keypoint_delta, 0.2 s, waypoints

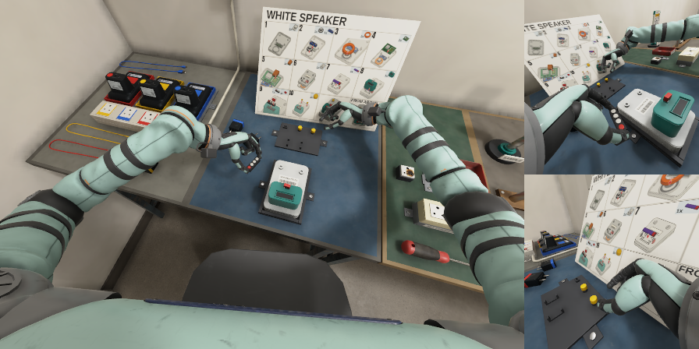R 199 491 449, -76 63 -18, -23 0 97, 14, tips 13 21 105, 13 58 106, 6 37 62. L -29 442 270, 45 83 -35, -61 0 -79, 27, tips 13 -11 104, 12 -63 105, 5 -38 53. Base. Head 4 54. Camera 538, -1 88 47, 100 1 0

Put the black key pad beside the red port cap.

R501500500498500504500500495t500500500i500500500m500500499 L533491494476498490472498454t500491499i501508499m500500500 B500500500
